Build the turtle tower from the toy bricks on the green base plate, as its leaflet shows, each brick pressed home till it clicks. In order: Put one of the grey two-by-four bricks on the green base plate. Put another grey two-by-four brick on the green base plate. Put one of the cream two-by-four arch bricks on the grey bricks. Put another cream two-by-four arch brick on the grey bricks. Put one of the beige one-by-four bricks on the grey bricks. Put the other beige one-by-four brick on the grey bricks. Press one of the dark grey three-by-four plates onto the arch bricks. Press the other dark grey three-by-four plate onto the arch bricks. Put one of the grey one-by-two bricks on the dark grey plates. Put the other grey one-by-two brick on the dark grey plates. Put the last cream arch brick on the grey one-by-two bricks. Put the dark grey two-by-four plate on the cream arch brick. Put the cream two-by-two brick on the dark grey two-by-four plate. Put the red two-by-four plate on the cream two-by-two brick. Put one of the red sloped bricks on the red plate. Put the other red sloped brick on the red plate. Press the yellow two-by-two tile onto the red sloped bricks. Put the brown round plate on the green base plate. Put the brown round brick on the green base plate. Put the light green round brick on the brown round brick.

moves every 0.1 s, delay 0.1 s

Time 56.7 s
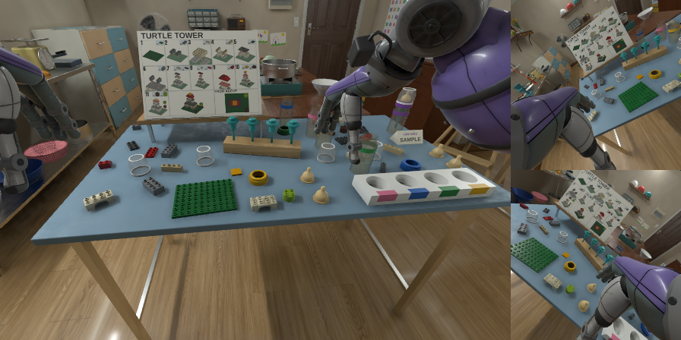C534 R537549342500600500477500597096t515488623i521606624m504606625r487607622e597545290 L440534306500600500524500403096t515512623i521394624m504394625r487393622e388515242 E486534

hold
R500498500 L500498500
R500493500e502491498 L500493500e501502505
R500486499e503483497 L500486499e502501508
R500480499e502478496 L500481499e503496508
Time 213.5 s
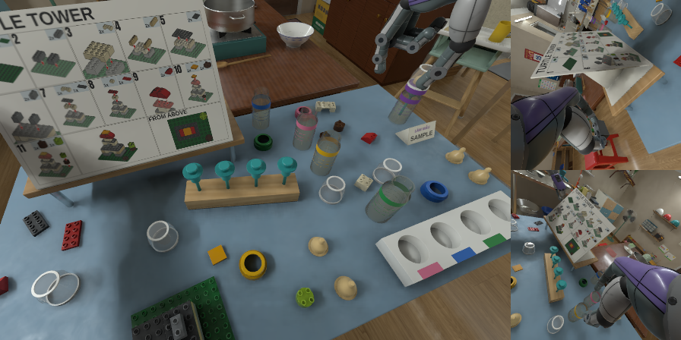C552 R551542322500600501425499566027t515518625i515575626m506544574r490540566e611540268 L351569334474587543414500448015t515474624i515433625m507455563r490458556e381548249 E500552

R500481500e497482499 L500481500e503481502
R500482500e497482498 L500482500e503481501
R500487500e497485497 L500488500e504483501
R500494501499500500500e497491497 L500495500e504489501
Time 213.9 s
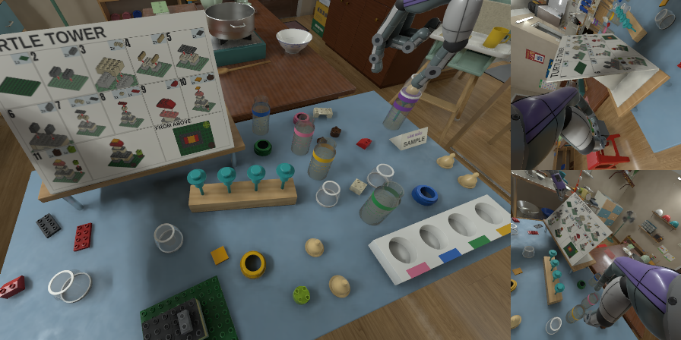C552 R551543325500600501425499566027t515518625i515575626m506544574r490540566e610542270 L351570337475587543414501448015t515474624i515433625m507455563r490458556e382550252 E500552

R500499501e498497499
L500502500
hold
hold
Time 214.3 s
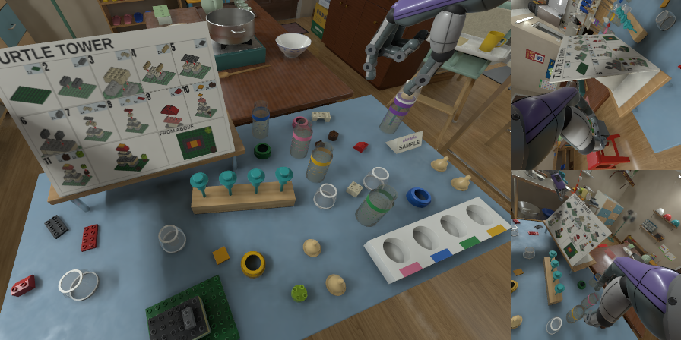C552 R551546326500600500425500566027t515518625i515575626m506544574r490540566e609545270 L351574338475587543414500448015t515474624i515433625m507455563r490458556e383552253 E500552

L500498500
R500500500 B499499501
B498496503
B496492506
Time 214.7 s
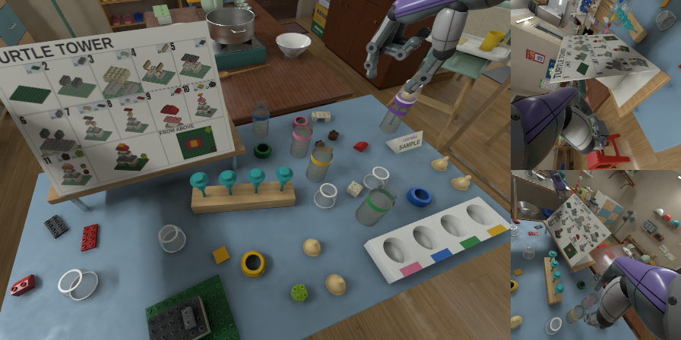C552 R551546326500600500425500566027t515518625i515575626m506544574r490540566e610545270 L351573338475587543414500448015t515474624i515433625m507455563r490458556e383552253 E500552

B493487509
B491483513
B489478516
B487474519
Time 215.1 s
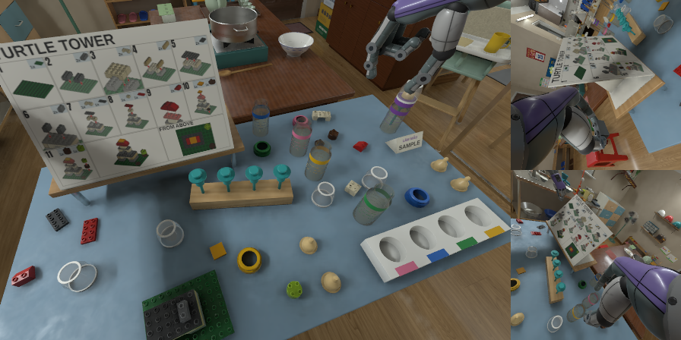C552 R551546326500600500425500566027t515518625i515575626m506544574r490540566e610545270 L351573338475587543414500448015t515474624i515433625m507455563r490458556e383552253 E500552

B486471521
B485468524
B483465526
B482464528
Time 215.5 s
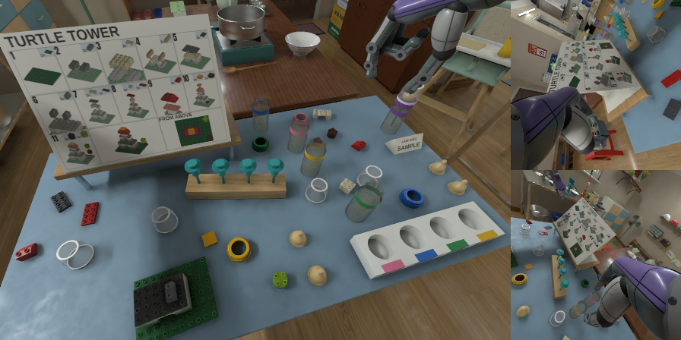C552 R551546326500600500425500566027t515518625i515575626m506544574r490540566e611545270 L351573338475587543414501448015t515474624i515433625m507455563r490458556e384552251 E500552

B482462529
B481461530
R501500500 B481461528
B481461529
